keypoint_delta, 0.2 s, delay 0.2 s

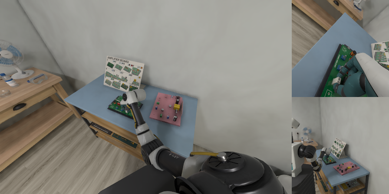R -142 588 476, -2 100 2, -90 -3 44, 5, tips 15 32 124, 16 59 126, 7 45 63, -10 43 55, -22 42 50. Base. Head -26 41. Camera 636, 1 68 73, 100 -1 0

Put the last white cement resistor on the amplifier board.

R500500500509500496492499505t500494500i499508500m500499504r500497505l500497504 B500500500 E501500
